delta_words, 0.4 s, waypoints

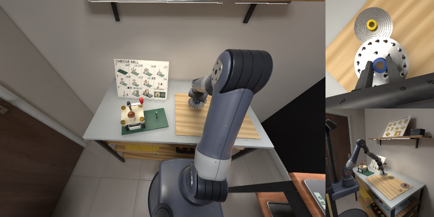R 249 588 536, 22 92 31, 83 -1 -56, 28. Base. Camera 680, 0 78 62, 100 0 0

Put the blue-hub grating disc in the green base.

R left 135 up 19 near 45 ccw 15 close 28 B500500500
